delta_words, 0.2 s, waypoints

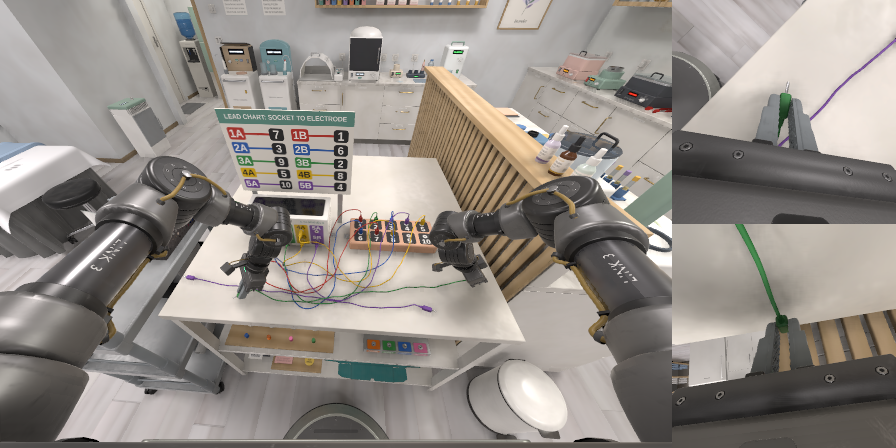R 473 654 400, 66 75 5, -7 -1 100, 12. L -296 652 345, -48 84 -25, -46 0 89, 12. Base. Head 0 45. Camera 691, 0 71 71, 100 0 0

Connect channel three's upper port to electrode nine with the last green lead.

R left 21 up 50 away 15 tipaway 4 cw 7 tipleft 7 close 12 L right 24 up 39 away 18 cw 16 close 12 B500500500 E501500
